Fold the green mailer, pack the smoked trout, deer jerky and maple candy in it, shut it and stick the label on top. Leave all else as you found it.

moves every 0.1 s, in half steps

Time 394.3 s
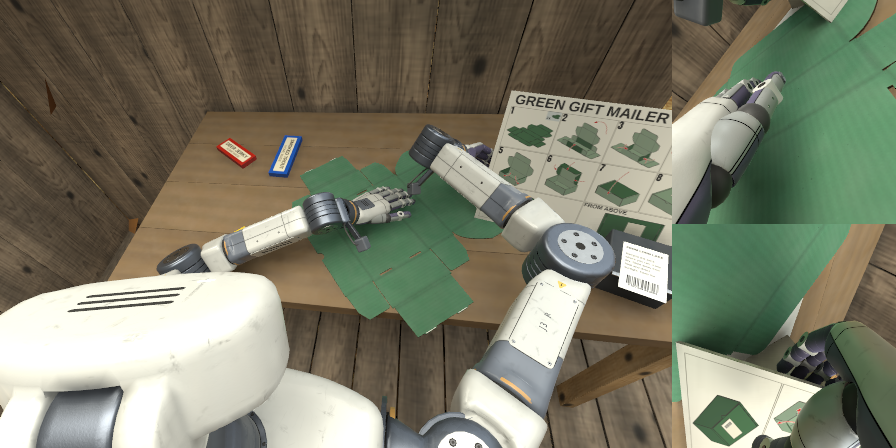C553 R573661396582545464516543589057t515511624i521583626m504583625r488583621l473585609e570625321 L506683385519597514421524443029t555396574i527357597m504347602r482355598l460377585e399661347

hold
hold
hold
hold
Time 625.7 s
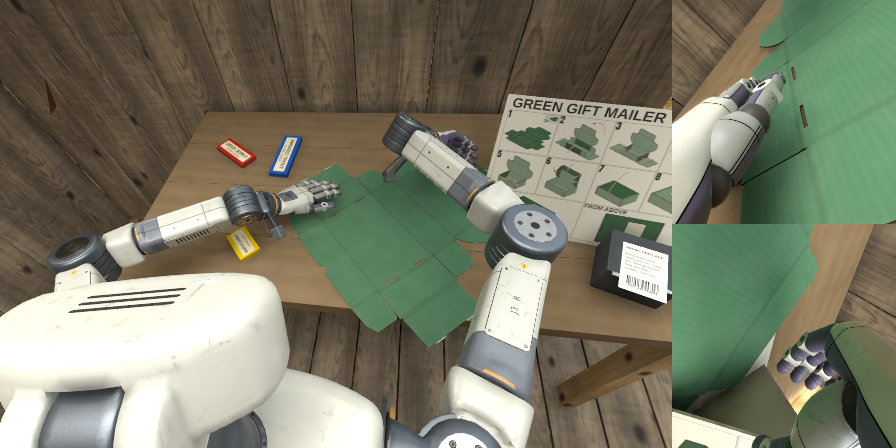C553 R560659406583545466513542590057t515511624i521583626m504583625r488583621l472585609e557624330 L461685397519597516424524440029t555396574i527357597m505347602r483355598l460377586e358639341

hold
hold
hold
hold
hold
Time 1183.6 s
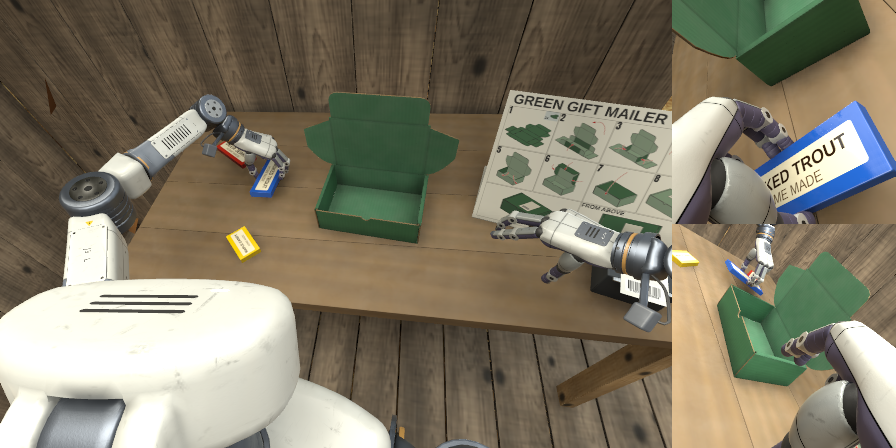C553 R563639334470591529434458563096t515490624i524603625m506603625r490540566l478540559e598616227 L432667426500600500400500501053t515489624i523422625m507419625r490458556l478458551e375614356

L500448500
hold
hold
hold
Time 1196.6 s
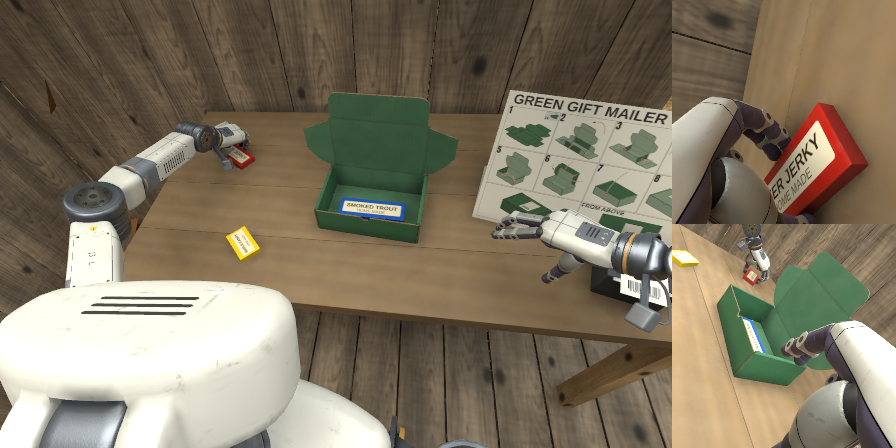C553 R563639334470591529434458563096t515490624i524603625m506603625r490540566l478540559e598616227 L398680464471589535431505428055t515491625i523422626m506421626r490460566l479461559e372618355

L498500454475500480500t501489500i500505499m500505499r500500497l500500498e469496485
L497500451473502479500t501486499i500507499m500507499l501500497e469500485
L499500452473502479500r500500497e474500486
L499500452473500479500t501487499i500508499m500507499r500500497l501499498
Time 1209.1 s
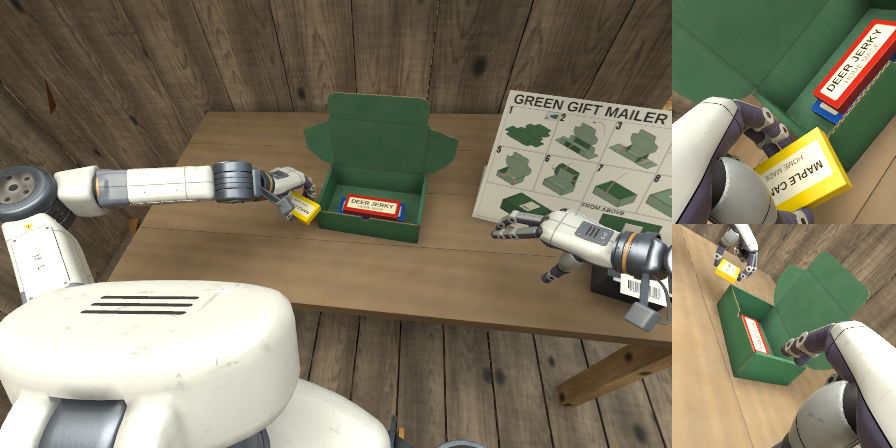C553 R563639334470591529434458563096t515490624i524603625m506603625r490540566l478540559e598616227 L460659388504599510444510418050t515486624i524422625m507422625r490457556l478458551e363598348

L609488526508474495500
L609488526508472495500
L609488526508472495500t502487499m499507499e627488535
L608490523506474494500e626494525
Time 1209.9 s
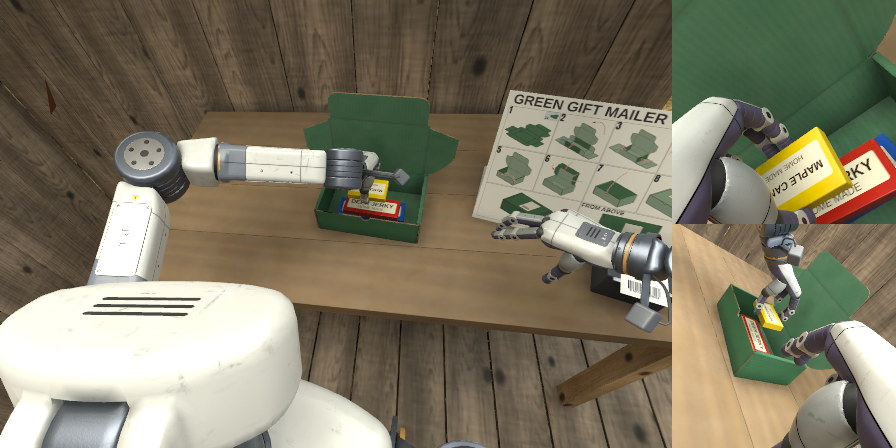C553 R563639334470591529434458563096t515490624i524603625m506603625r490540566l478540559e598616227 L499659398502599512473512404050t516487624i524422625m506422625r490457556l478458551e410599360

L505556508481500504500
L500548504
L500540500e503514502
L500524500t500486498
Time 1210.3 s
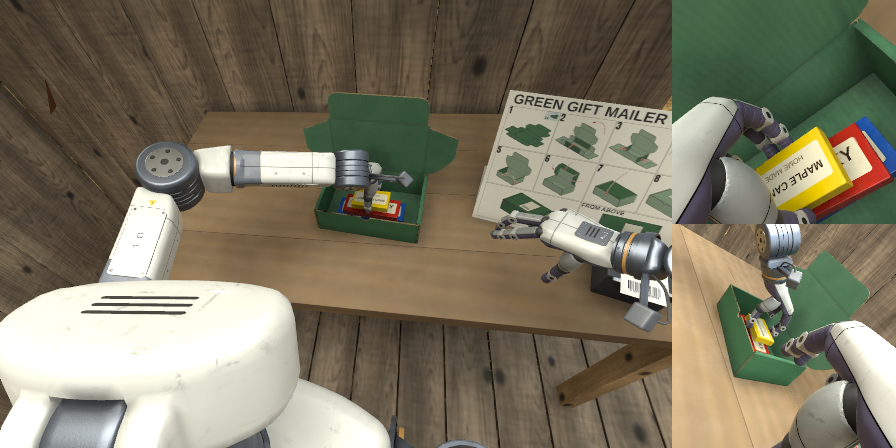C553 R563639334470591529434458563096t515490624i524603625m506603625r490540566l478540559e598616227 L501671399500600500474500403050t516487624i524422625m506422625r490457556l478458551e413604361

hold
L500500500
hold
hold
Lt500493500i500503500m500503500
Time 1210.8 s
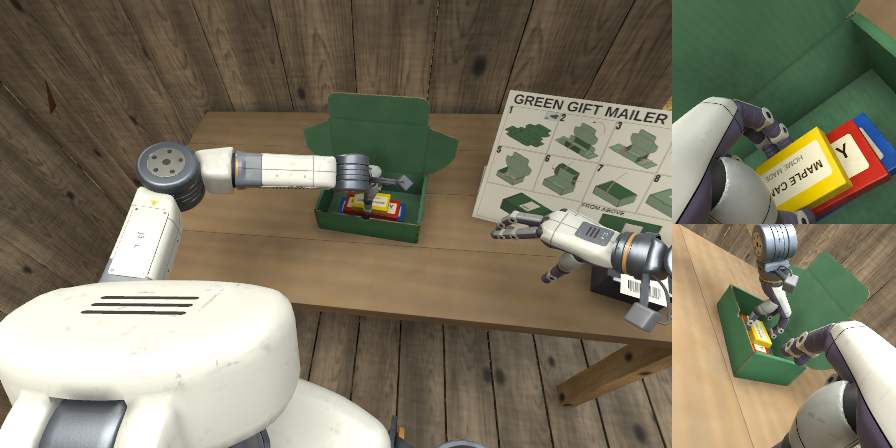C553 R563639334470591529434458563096t515490624i524603625m506603625r490540566l478540559e598616227 L501672399500600500474500403050t515487624i524422625m506422625r490457556l478458551e413605361

Lt501500500i500501500m500501500
Lt500502500i500498500m500498500
Lt500504500i500496500m500496500
Lt500509500i500489500m500488500r500501502l500501501
Lt500518500i500481500m500481500r500500504l500500503
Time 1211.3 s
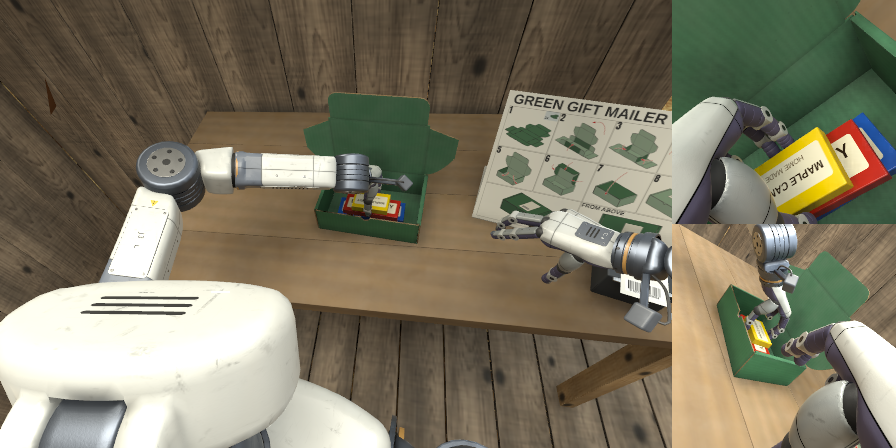C553 R563639334470591529434458563096t515490624i524603625m506603625r490540566l478540559e598616227 L501672399500600501474500403061t515492625i524416626m506416626r490457556l478458551e413605361

Lt500514500r500501504l500501503
Lm500492499r500502506l501502506
Lr500502505
Lr500501504l500500503
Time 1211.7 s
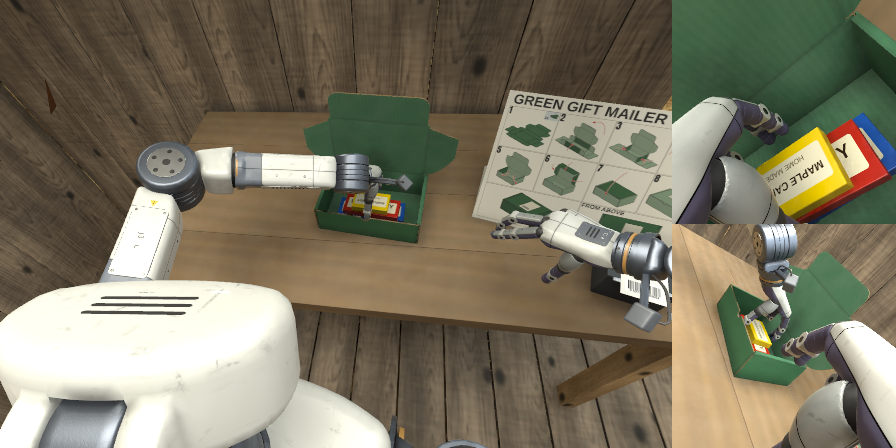C553 R563639334470591529434458563096t515490624i524603625m506603625r490540566l478540559e598616227 L501672399500600501474500403090t515506625i524401625m506401625r490460563l478461557e413605361

Lr500500502l500500502
Lr500500502
L499482494506500499500
L495450485518500495500
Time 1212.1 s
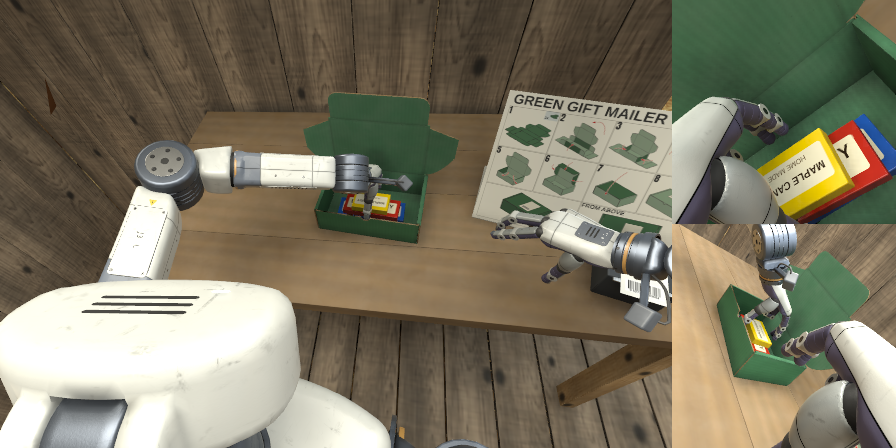C553 R563639334470591529434458563096t515490624i524603625m506603625r490540566l478540559e598616227 L500669398501600503474503404090t515506625i524401625m506401625r490460566l478461559e413604361

L490424478526500493500
L482418472526502493500
L470420469523508493500e446452488
L453428466519516493500e425456484
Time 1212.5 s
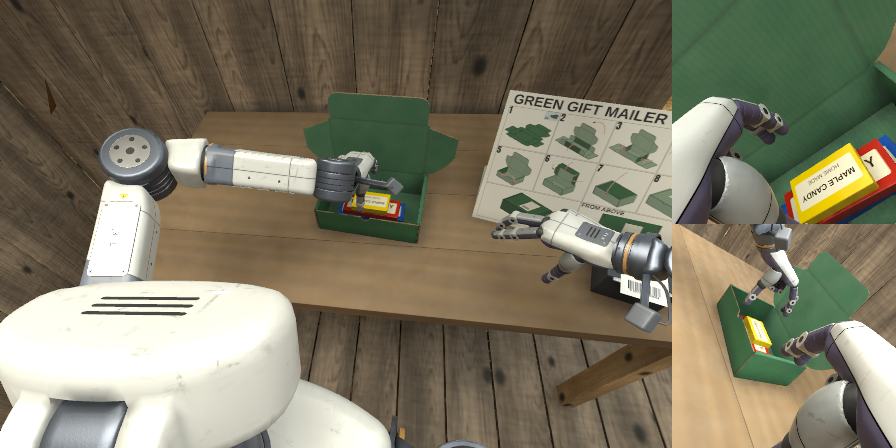C553 R563639334470591529435458563096t515490624i524603625m506603625r490540566l478540559e598616227 L496652393507597521471522407090t515506625i524401625m506401625r490460566l478461559e405595359

R489512514498506499500 L440432465516520493500e407464479
R471536536493516496500 L432434462511522493500e396476475
R456556555492522495500 L429436463510524495500e391480467
R452560562493524493500 L431438464510524495500e391484460
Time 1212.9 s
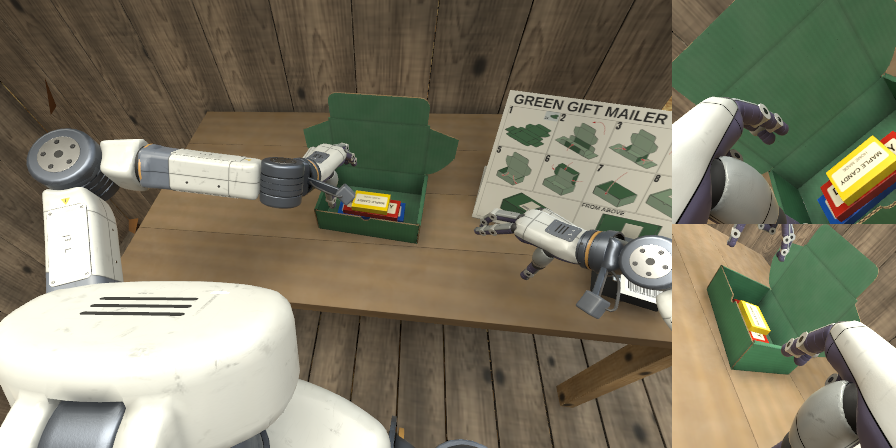C553 R559645340474592528440462570096t515490624i523603625m506603625r490540566l478540559e599617231 L484640386514595528459532414090t515506625i524401625m506401625r490460566l478461559e384589354

R452560562493526493500 L432436462513522494500
R452560562493528493500 L432434462513522494500
R463546548494520494500 L447450472509518496500
R481522526498510496500 L474476486
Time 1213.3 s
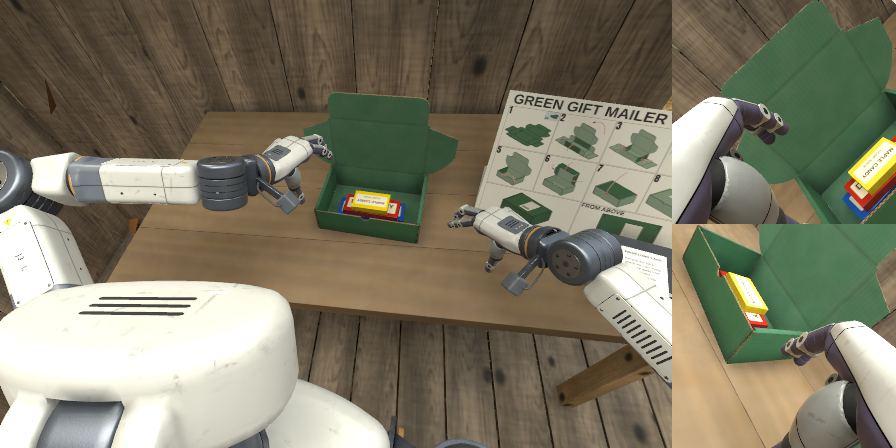C553 R549657353484595527452469582096t515490624i523603625m506603625r490540566l478540559e601621245 L470627379523591534448541425090t515506625i524401625m506401625r490460566l478461559e363589344

R497506508 L495496497
hold
hold
hold
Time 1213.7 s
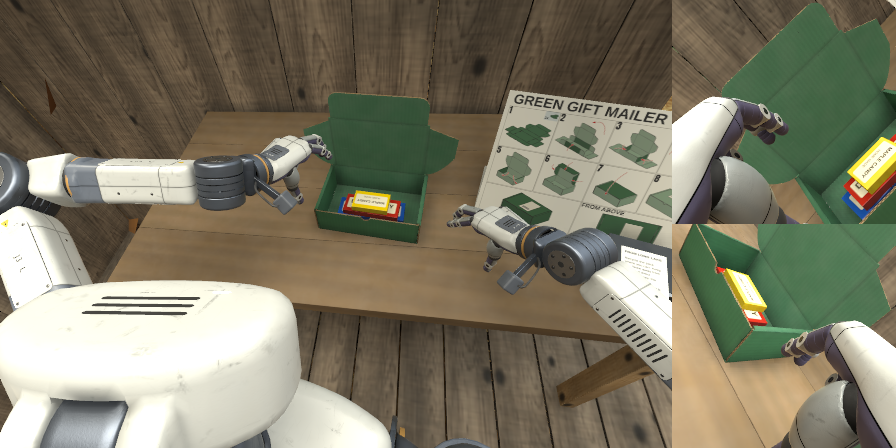C553 R549658353484595527452469582096t515490624i523603625m506603625r490540566l478540559e601621246 L470627379523591534448541425090t515506625i524401625m506401625r490460566l478461559e362589344

hold
Lt505497501i500497499m500499500
Lt532477500i500487496m500492500r500501505l501500501
Lt554449487i501474488m499475496r498491534l500500516
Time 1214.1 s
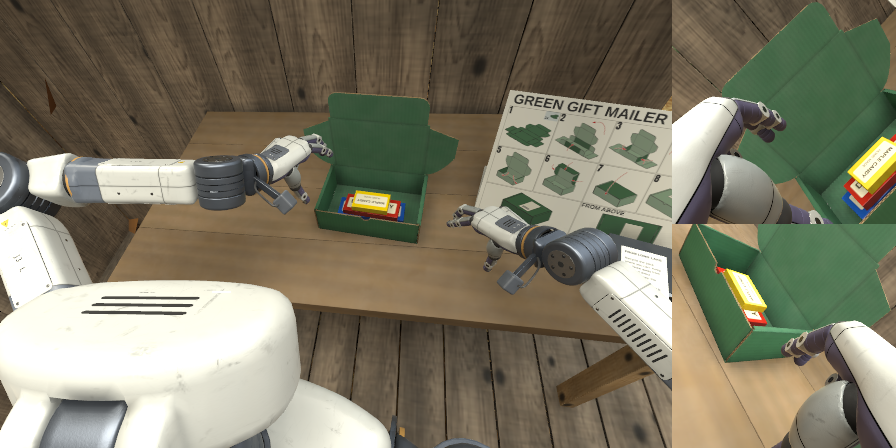C553 R549658353484595527452469582096t515490624i523603625m506603625r490540566l478540559e601621246 L470627379523591534448541425085t537493626i524391623m506395625r490461571l479461561e362589344

Lt550426468i502467479m499460487r494449553l493478540
Lt515419454i502472478m498462482r493405530l482436536
Lt485438462m499479487r494413499l482424510
Lt481469481i501492492m499490491r499453482l488443485
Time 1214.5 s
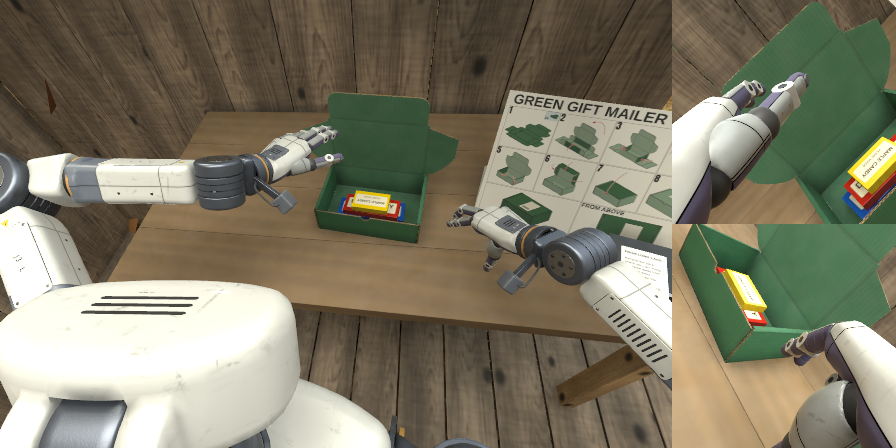C553 R549658353484595527452469582096t515490624i523603625m506603625r490540566l478540559e601621246 L470627379523591534448541425031t566402577i526359599m505353608r482367609l461392598e362589344

Lt488490496m500493494r500486489l497479487
Lt493496499r500493492l500492493
Rt505503501i500502499 Lm500497497r500494493l500496496
Rt531521502i501514494m500508499r500499505l500500501
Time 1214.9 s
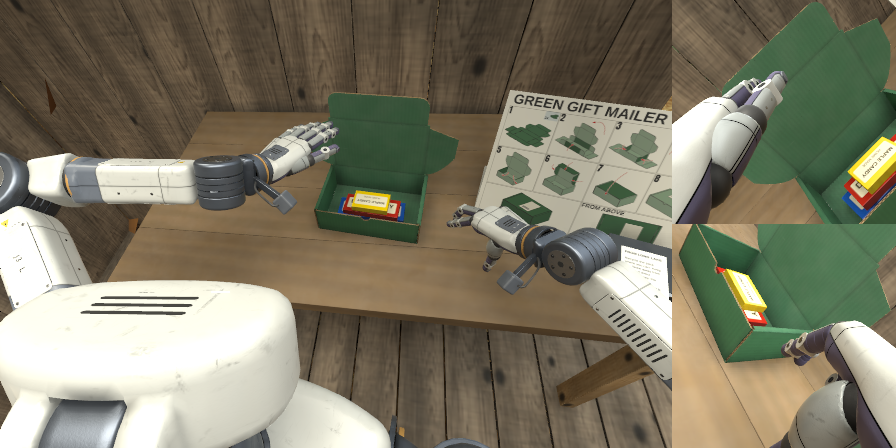C553 R549658353484595527452469582096t519492624i523603625m506603625r490540566l478540559e601621246 L470627379523591534448541425030t556396574i527357597m505347603r482357598l460378586e362589344

Rt554550490i502525487m500523496r498509535l500500517 Lt501500500
Rt551576470i503535476m499538486r494552553l493521541 Lt501500500
Rt517584454m498534483r493596529l481565535 Lt499500500
Rt486565461m499521487r495587498l481576510
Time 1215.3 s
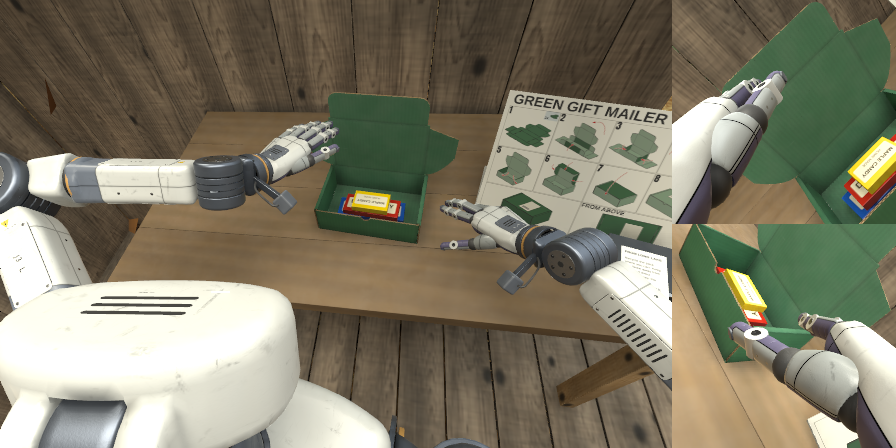C553 R549658353484595527452469582045t575581589i526636605m505644610r483613619l465583605e601621246 L470627379523591534448541425030t556396574i527357597m505346602r482356597l460377585e362589344

Rt479535478i500506493m499512490l488557484
Rt487512493i500505495m500506493l497523484
Rt493504499r500509491l501509492
R490512508500496500500i500501498l501503497 L514496511
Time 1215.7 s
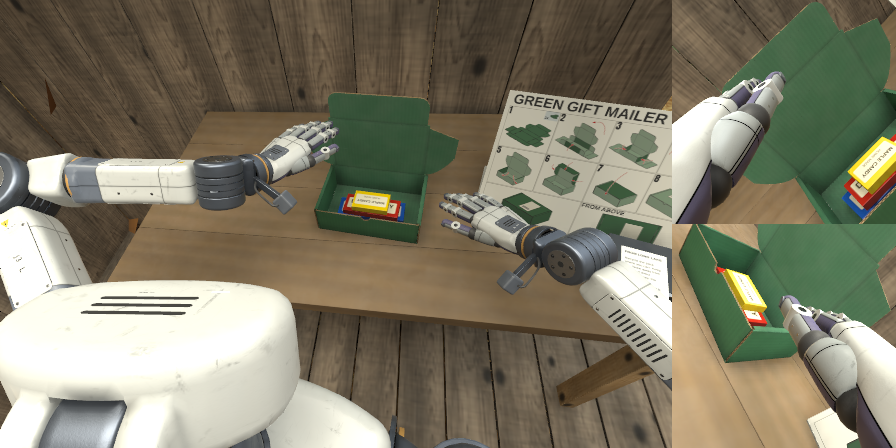C553 R549658353484595527452469582029t557603575i526641600m504653602r483643600l460623586e601621246 L470627379523591534448541425030t555396574i527357597m505346602r482356597l460377585e362589344

R470534521500488500500i500501499l501501499 L539490532500498500500
R455552533500482500500t499501499i500500499 L560486547500494500500e565478529
R452558539500480500500t501500499i501504495 L567486551500494500500e573478527
R458556533500482500500i500502497 L567484551500494500500e574482525
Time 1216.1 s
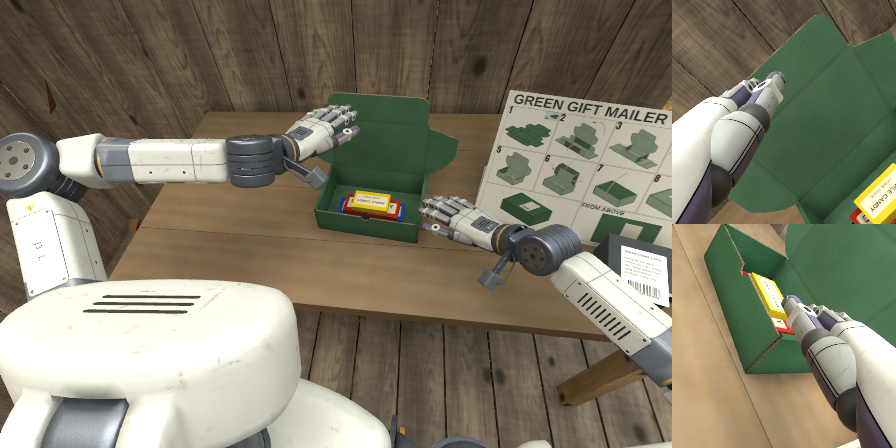C553 R540668360481595524442469575029t556604574i527642599m504653602r483645597l460623585e601625256 L482624388521592534450540423030t555396574i527357597m505346602r482356597l460377585e374585349

R468552520500488500500t499500500i500502497 L564484549500494500500e572488524
R481550512500494500500t499500500 L564484549501494498500e572490521
R492550505 L565484550501494498500e572494517
R500536500 L550496536503496499500
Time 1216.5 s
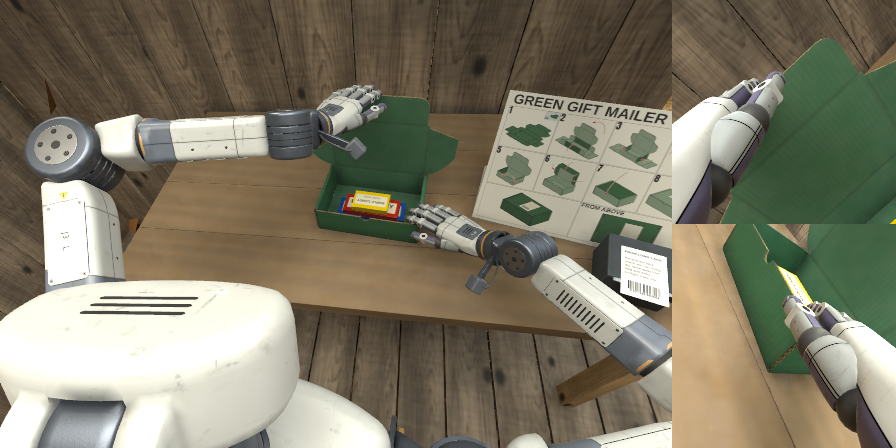C553 R536678362480595524439469573029t555604574i526643597m504653602r483649593l460623585e599630262 L495621399520592535454540421030t555396574i527357597m505346602r482356597l460377585e389583353

R501520498 L523516512504498498500
Rm500499502r499496505 L501532491508498495500
Ri500499501m500499502r499495506 L491536480509500494500
Rm500499502r498495506 L493536474510500495500r500501501
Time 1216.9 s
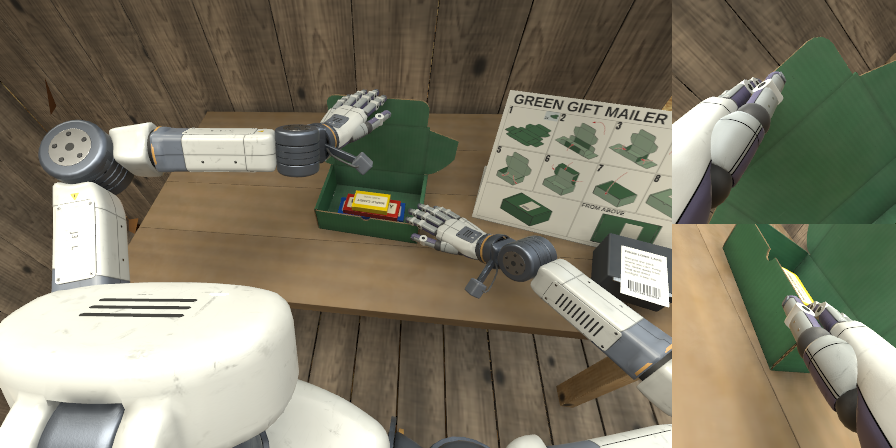C553 R536678362480594526439467572030t555604574i526643597m504654600r483649591l460623585e599631262 L496625397523589540456547423031t555396574i527356596m505345600r483354595l460377585e391586355

Ri501500500r499494507 L494544475510500495500r500501502
Rr499494507 L496550481511500493500i499500500m500502502r500501502e494528510
Rm500498503r499494508 L497558486513500491500r500505506e497536512
Rr499493508 L500566493515500491500r499504506e502548515
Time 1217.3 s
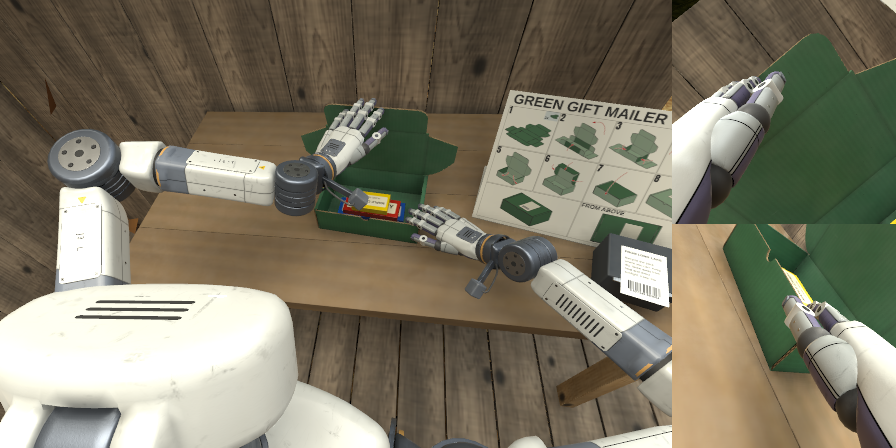C553 R536678362480594526439467572031t555604574i527643597m504655600r481649592l460623585e599630262 L496631392529580553460560431034t555396574i527354594m504340593r482348588l460377585e390591357

Ri500500501m501497503r500493509 L502576497516500489500m500508510r500507510e507564519
Rm501496504r500491510 L502584501515500488500m500510513r500509512e510568518
Rr501491510 L502592504514500490500i499503504m500512515r499510514
Ri501500500r501490511 L505598510510500492500i499504505m499513517r499512516
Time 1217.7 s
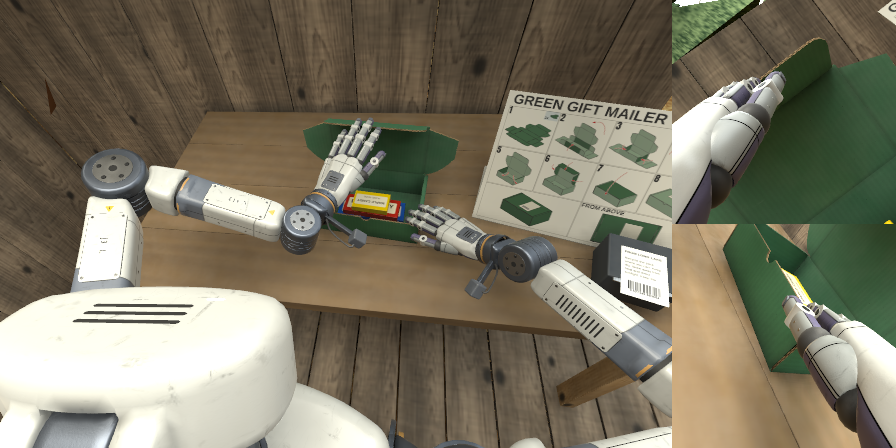C553 R536678362480594526439467572029t555604574i526644597m504652603r481648593l460623585e599630262 L496644391537565566466576444031t555396574i526356596m505344599r483351592l460377585e391605360

Ri501501499 L506588513511500490500m499512514r499512515e520572510
Ri501500500m500500501r501490512 L506572513511500490500i500501500r499511511e517562506
Ri500499500r501489512e499502506 L507566519510500492500r499509509e518554504
Rm500499501r501488513 L509560531506500494500i501499499m499504504e518546502
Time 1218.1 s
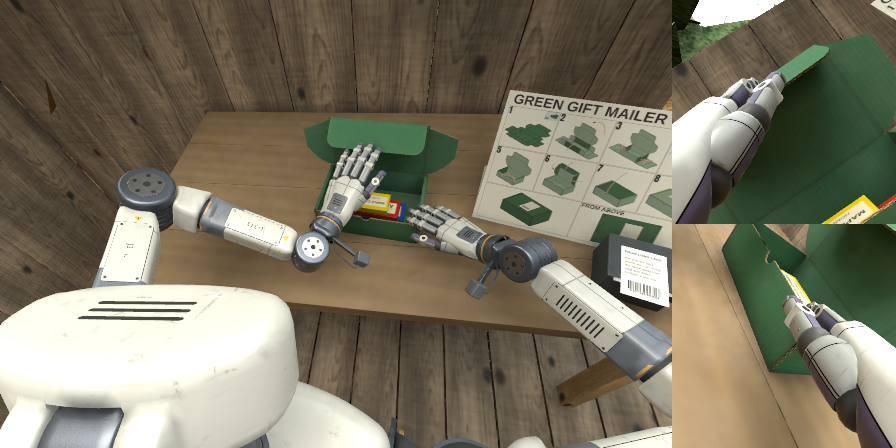C553 R536678362479594527439466572030t555604574i527643597m505654602r482647595l460623585e599631261 L498655393541556572471583452027t555396574i526358597m504352607r482359602l460377585e395618362

L510552541502500497500e516534501
Rm499499500r501488512 L504536519494500501500r500504504e507516500
Rm499499501r501488512 L490510478487498506500m499502502r500502501e496490500
Rm499500499 L477490446479500511500m500501501r500500499
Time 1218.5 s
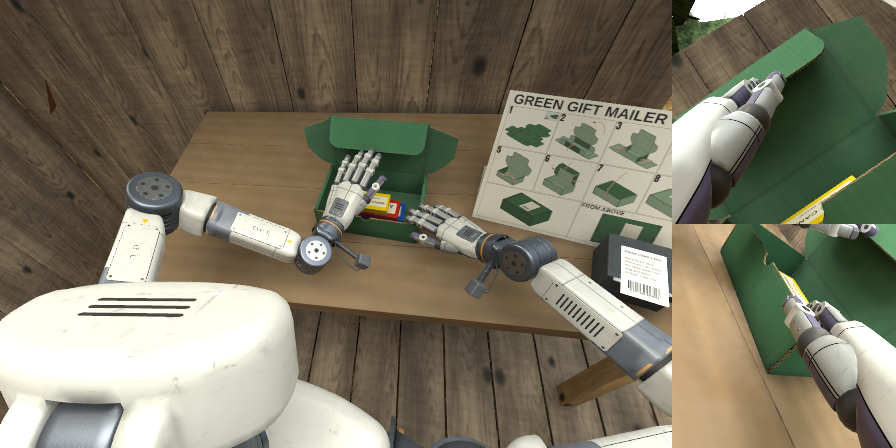C553 R536677363479594527439466572029t555604574i527643596m505653603r482646597l460623585e599631261 L498662395541557571472582451027t555396574i527356597m504352608r482363605l460377585e396622362

Rm499500499 L467482437477502514500m500501500r500495495
Rm499500499 L446480454475504517500m500496495r500494495e437454487
Rm499500498r502488512e499494509 L421482479474508519500m500494494r500495495e405440474
Rm499500498 L404482499472510518500m500495495e383432457
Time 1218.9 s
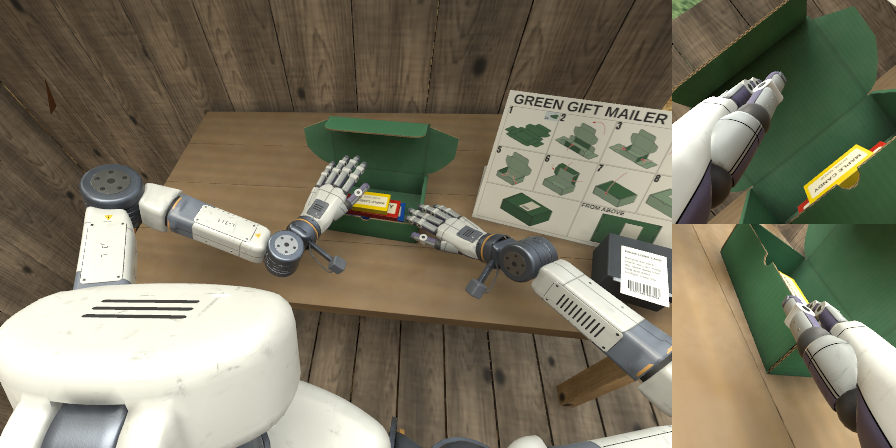C553 R536677362479594528439465572029t555604574i527643596m505653603r482645597l460623585e599631261 L484658385535574557459567438029t555396574i527356597m504348603r482356598l460377585e383612359

Rm498500498 L399484507472510518500
Rm498501497 L397484511471512520500
Rm498502496 L397484511471512520500e389450421
Rm499502495r502487512 L398486516475512517500e404456419
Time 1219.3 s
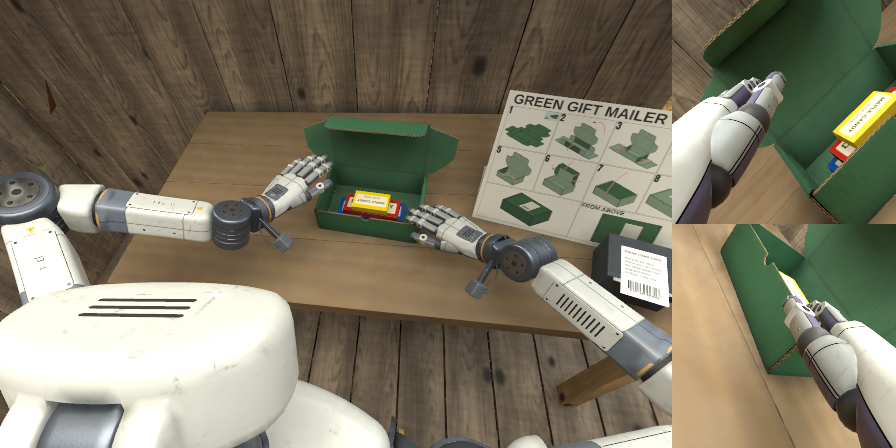C553 R536677362479594527439466572030t555604574i527643596m504654602r482646597l460623585e599630261 L462655386528588539446548430030t555396574i527356597m504347602r482355597l460377585e358601345

Rm499503494 L403488527479510515500e417480425
L407490543480508513500e430504435
Rm501499501 L412494554483508513500e451512450
Rm501499503 L412494561485508512500e462520462
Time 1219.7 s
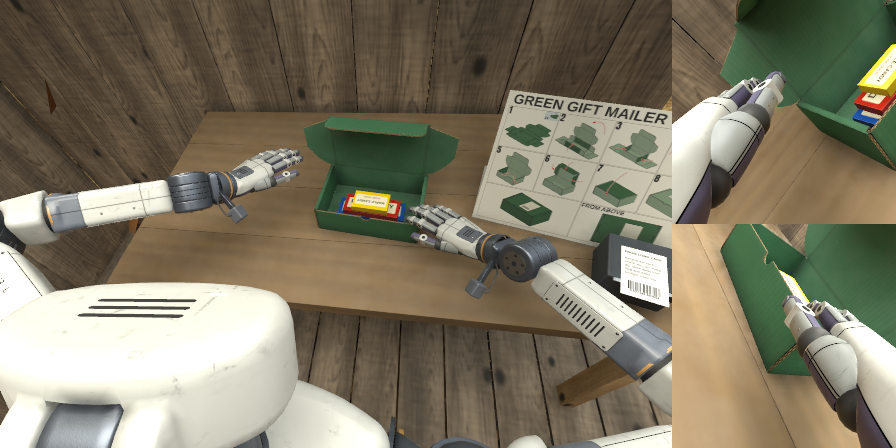C553 R536678362479594527439466572030t555604574i527643596m504655599r483646596l460623585e599630261 L442653394522594525438533429030t555396574i527356597m504347602r482355597l460377585e344600332

Rm501498503r501486514 L415494560488508511500e474526474
Rm500498503 L434496546490506508500
Rm500499502r501485514 L466500524494504506500
hold
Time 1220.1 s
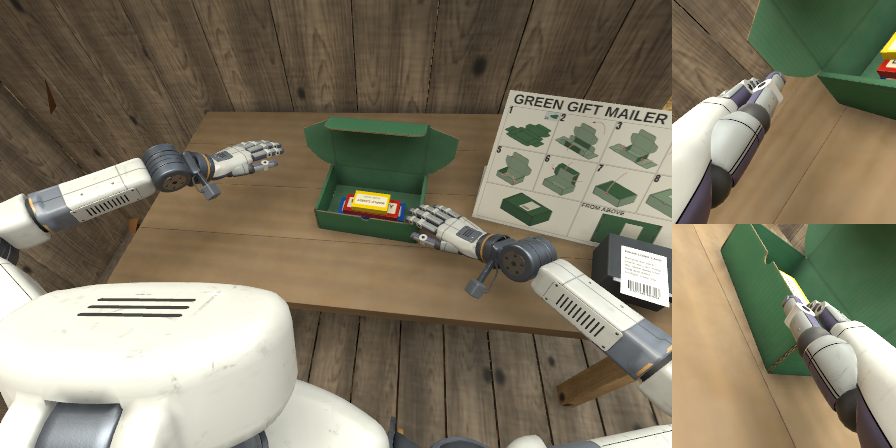C553 R536678362479594527439466572030t555604574i527643596m504654602r482646596l460623585e599630261 L431652401518597519434526429030t555396574i527356597m504347602r482355597l460377585e340603327

hold
Rr501485514
hold
Rr501484515
L503502502
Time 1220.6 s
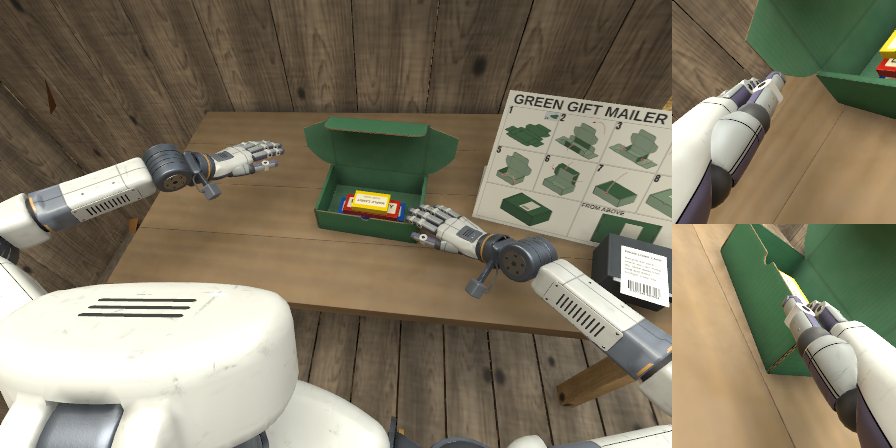C553 R536678362479594527439466572030t555604574i527643596m504654602r482646596l460623585e599630261 L431652401518597519434526429030t555396574i527356597m504347602r482355597l460377585e340603328

L502504504
hold
hold
hold
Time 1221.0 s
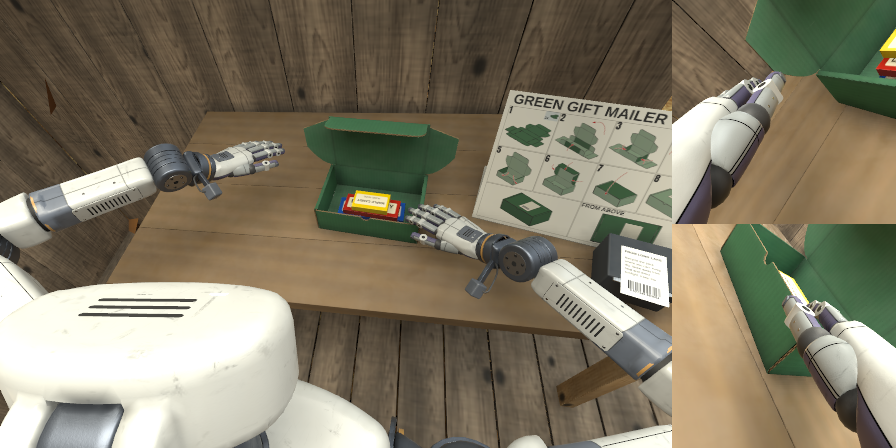C553 R536678362479594528439466572030t555604574i527643596m504654602r482645597l460623585e599630261 L431653402517597519434526429030t555396574i527356597m504347602r482355597l460377585e340603328

Rr501484515 L518508532
Rr501483515 L535514562
L544518577
Rr502484515 L542518576
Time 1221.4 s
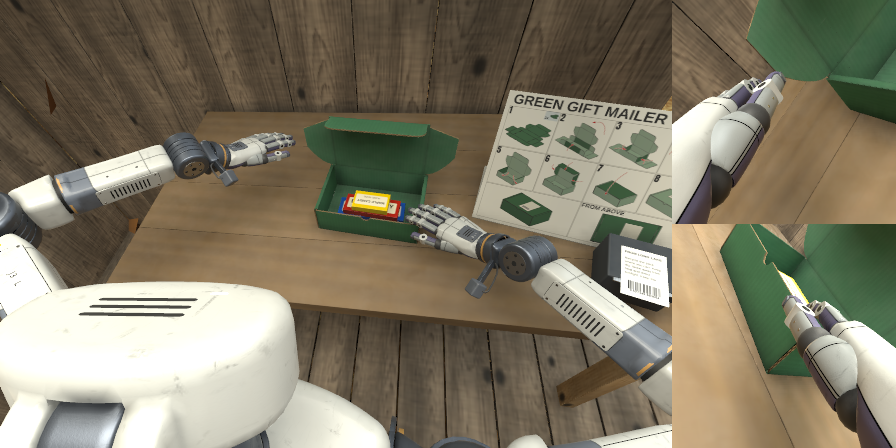C553 R536677363479594528439465572030t556604574i527643596m504654602r482645597l460623585e599630261 L438655413517597519434525429030t555396574i527356597m504347602r482355597l460377585e348601336

R502516497 L541514566e558492550
L544512554e555494544
Rr502483515 L545508523e541488528
L543504492e524492515
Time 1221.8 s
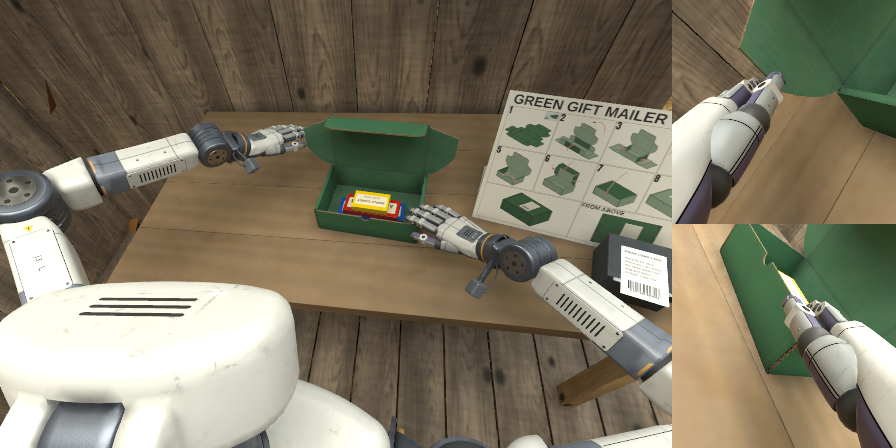C553 R536677363479594528439465572030t555604574i527643596m504654602r483645597l460623585e599630261 L447657421517597519434525429030t555396574i527356597m504347602r482355597l460377585e359600345

L534500469e506490501
L525502457
L520502449
Rr501484514 L521502444
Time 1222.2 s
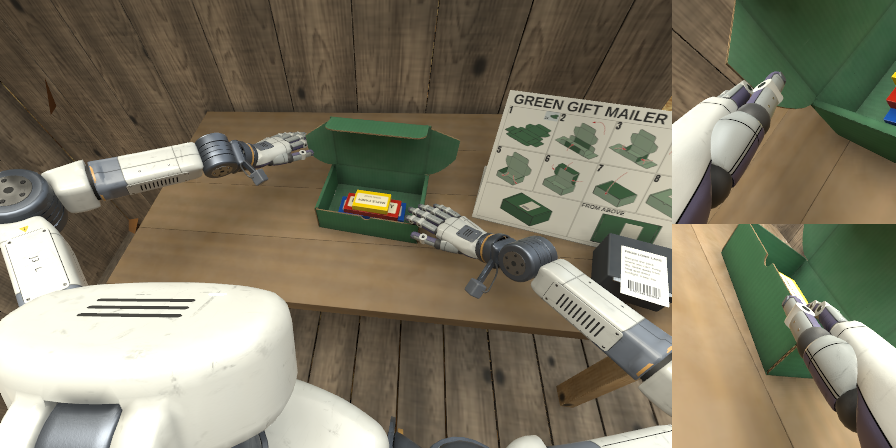C553 R536677363479594528440465572030t556604574i527643596m504654602r482644598l460623585e599630261 L451657412518597519435526429030t555396574i525357597m504347602r482355597l460377585e358599344

L525504445
L531504446
L539502456
L541502462i503500499
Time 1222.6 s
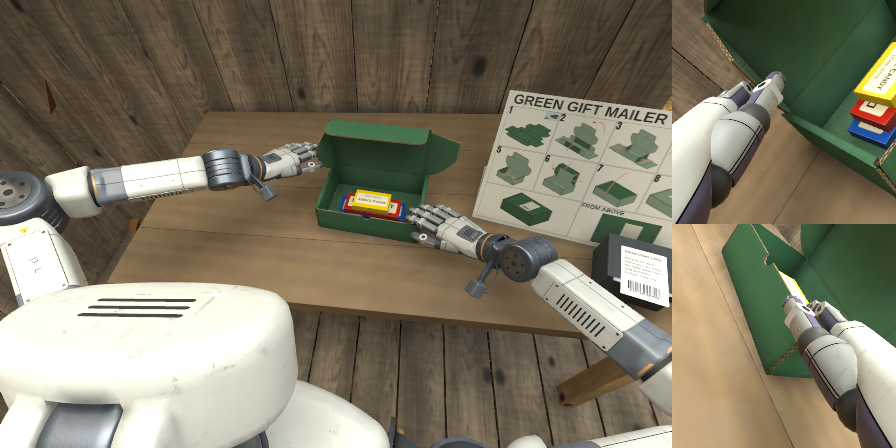C553 R536677363479594528440465572030t556604574i527643596m504654602r482644598l460623585e599630261 L457657402518597519435526429029t555396574i523357597m504347602r482355597l460377585e358600344

Rr502485514 L516506456500504500500e493500496
L485510446500510500500e468502475
L470518443503520499500i506499499
R503510495 L471530444503528499500i505499499
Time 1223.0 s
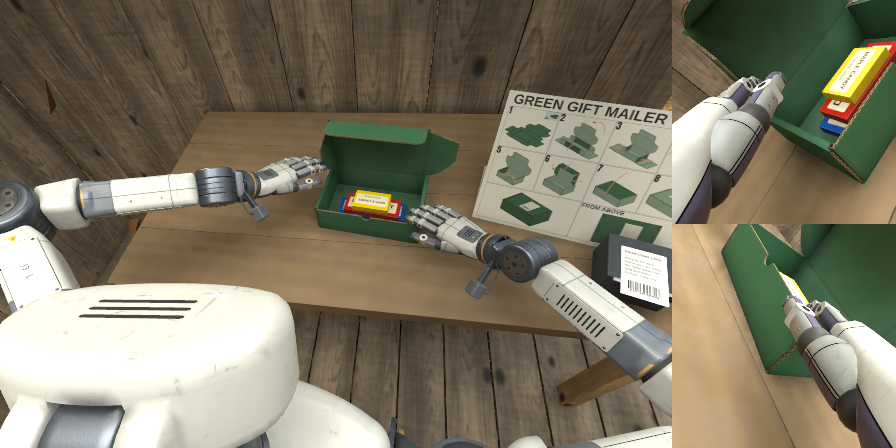C553 R536677362479594528440465572030t556604574i527643596m504654602r482645597l460623585e599630261 L455660391520596519429528435030t555396574i528356596m503347602r482355597l460377585e353601341

R511484493488508497500 L478538456501534498500i501500500m501500500
R524456489488518497500 L483540466501536498500i498500501
R544444494489528495500r501486512 L490538482502534497500e487510490
R559442504493534496500r499504496 L494538491500532496500e497512501
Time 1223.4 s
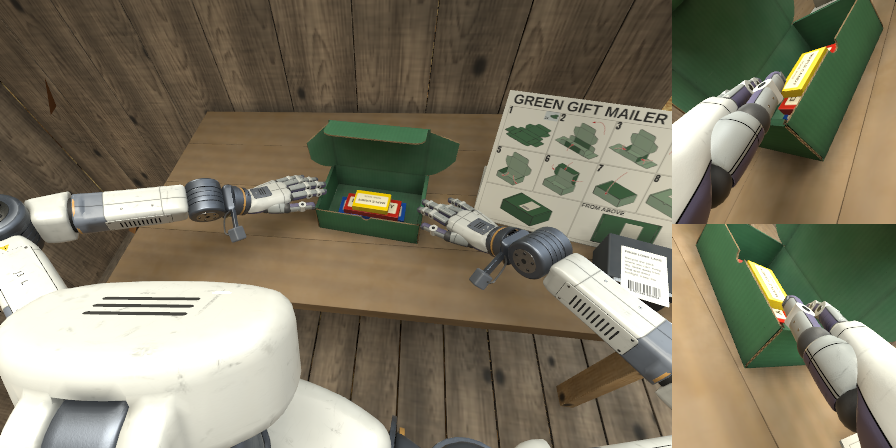C553 R543669361485596525450471581030t556604574i527643596m504654602r484630612l460623585e600626258 L452668384526595514416530455030t555396574i527356597m504347602r482355597l460377585e347604336

R570452513495536497500r498513488 L496542502499528497500e500526507
R574458521495536497500r498513487 L497548508501524498500e501538510
R567466528498534492500r499508492 L499548506501516498500e504538509
R555468537502528482500 L499544502
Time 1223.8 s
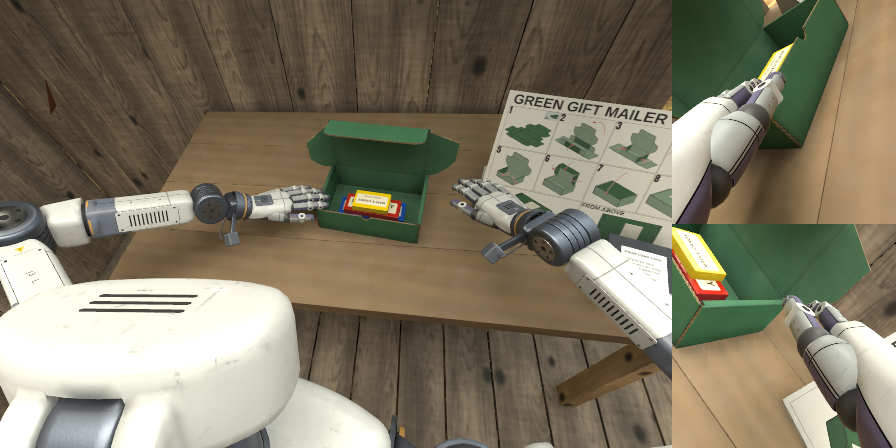C553 R557661366495597526471474592030t556604574i527643596m504654602r482644598l460623585e601622256 L452677385530595511411532467030t555396574i527356597m504347602r482354595l460377585e348610338

R538476545505520473500 L500530500
R521482553507512467500 Lr500502503
R513490555506508464500
R510490556506506464500 Lm500502503r501504505
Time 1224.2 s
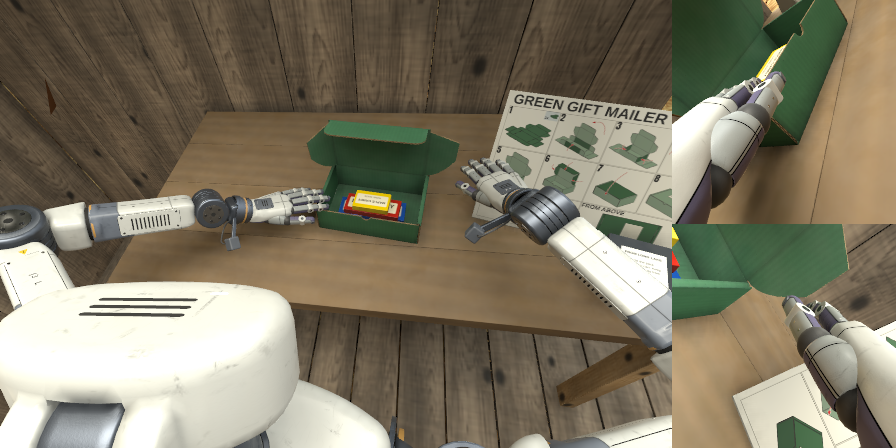C553 R562657375517594529474476593030t556604574i527643596m504654602r482645597l460623585e599623266 L452679385531594512412534468031t555396574i527355596m504345600r482351592l460377585e347612338

R511490554509506463500 Li499501501r501506507
R511490554509508463500 Lm500504504r501506508
R511490554507508462500e481494561 Lm500503503r501506507
R509492553507506467500 L498510499496502507500i500500499m500504504r501507508
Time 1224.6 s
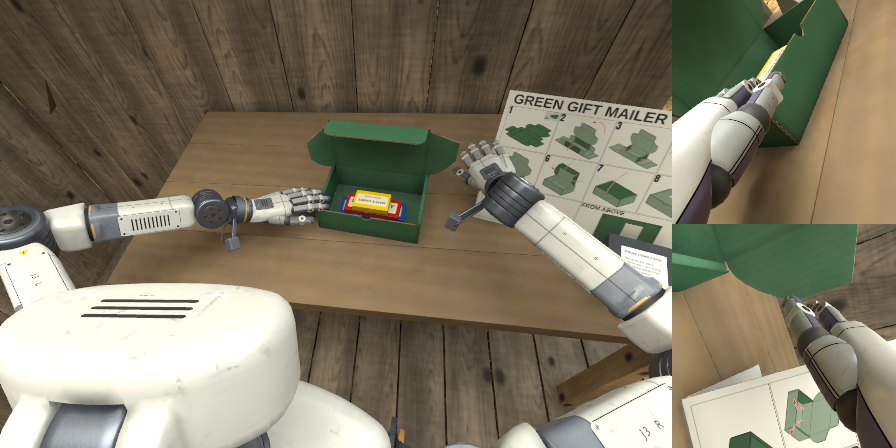C553 R566654388545583532472478594030t556604574i527643596m504654602r482645597l460623585e596623278 L452679385532594513412534468030t555396574i527356596m504346600r482351593l460377585e347613338

R493496538504500490500 Li500501500m500503504r501508509
R476504520498496518500
R466510505493494533500 Lm500504505r501508509
R461510499493492538500i500499501 L499512497r501509510
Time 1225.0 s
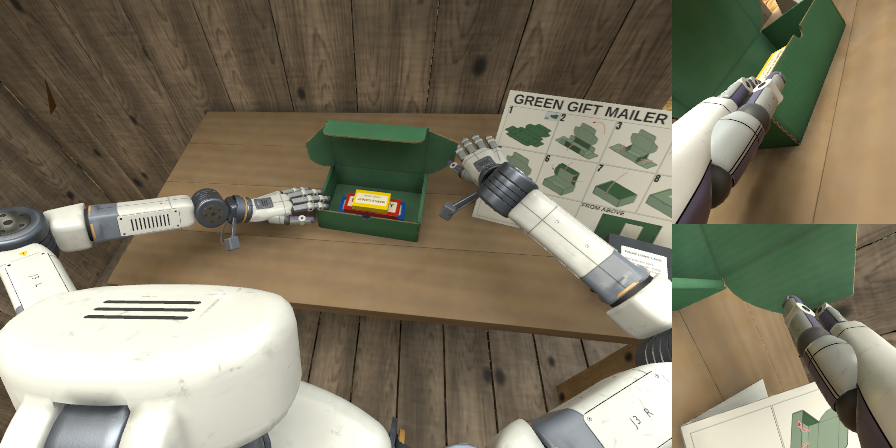C553 R561655391534589532473477594029t556604574i525642597m504654602r482645597l460623585e594623283 L452678386532594513412534468029t555396574i527357596m504346602r481353594l460377585e347613338

R455508489494492536500
R452508475495492535500i503500501 Li500500501r502509510
R449508465493492533500
R449510461491492532500i505502499 Lr503509510
